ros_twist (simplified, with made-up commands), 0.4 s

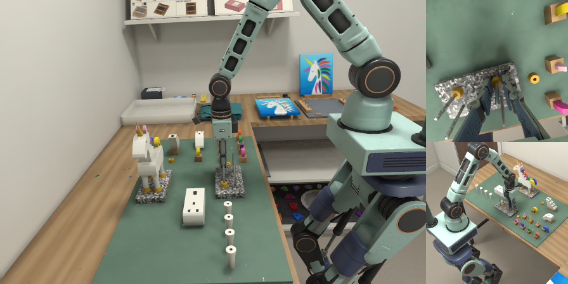R 456 -43 52, 0 0 -100, 1 -100 0, 21. Base. Camera 453 825 547, 3 -91 -42, -100 -2 -4

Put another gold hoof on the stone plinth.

twist: {linear: {x: 0.000, y: 0.000, z: -0.001}, angular: {x: 0.00, y: 0.00, z: 0.00}}
gripper: {position: 0.039}
cmd_vel: {linear: {x: 0.000, y: 0.000}, angular: {z: 0.000}}
